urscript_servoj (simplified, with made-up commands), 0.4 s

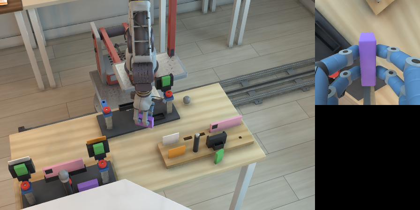R joints 16 11 121 0 47 22, 730 -124 136, 1 -1 -100, 78 -62 1, 17, tips 18 -16 146, 18 17 147, -18 17 146, -18 -16 146. Torso joints 272. Base. Camera 1684 -419 1311, -63 23 -74, 35 94 0
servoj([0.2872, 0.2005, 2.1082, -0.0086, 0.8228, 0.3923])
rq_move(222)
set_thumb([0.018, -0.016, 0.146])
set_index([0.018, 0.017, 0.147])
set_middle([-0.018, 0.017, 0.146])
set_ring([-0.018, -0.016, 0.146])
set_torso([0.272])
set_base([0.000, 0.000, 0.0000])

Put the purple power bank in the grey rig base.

servoj([0.1670, 0.0479, 2.3299, 0.0015, 0.7533, -0.0652])
rq_move(252)
set_thumb([0.018, 0.000, 0.139])
set_index([0.018, -0.005, 0.136])
set_middle([-0.018, -0.005, 0.136])
set_ring([-0.018, 0.007, 0.136])
set_base([0.000, 0.000, -0.0002])
